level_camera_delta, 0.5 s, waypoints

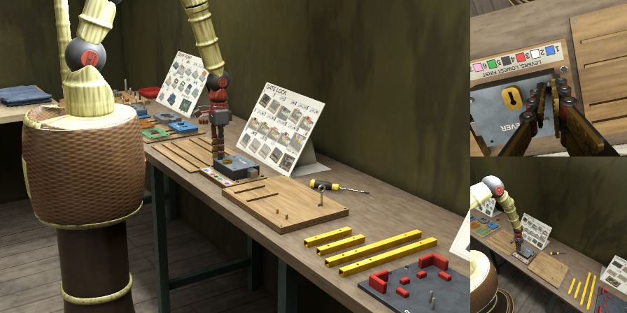R -65 730 2121, 0 100 0, -34 0 94, 8. Base. Camera 801, 0 33 94, 100 1 0

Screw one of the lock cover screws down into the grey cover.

R499501493499641499493 B500500500
